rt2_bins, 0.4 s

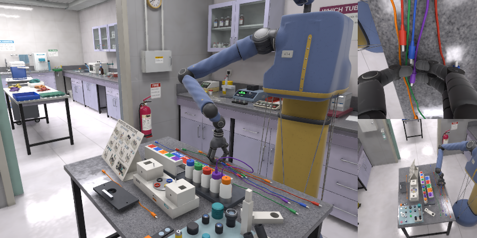R 448 -312 2, 0 0 -100, 94 -33 0, 5, tips 0 -22 158, 15 5 160, -15 7 160. Base. Camera 1671 472 690, -71 -65 -27, -67 74 -1

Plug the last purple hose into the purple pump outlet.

0 128 128 131 128 128 128 255 128 132 126 128 125 127 128 125 126 128 128 128
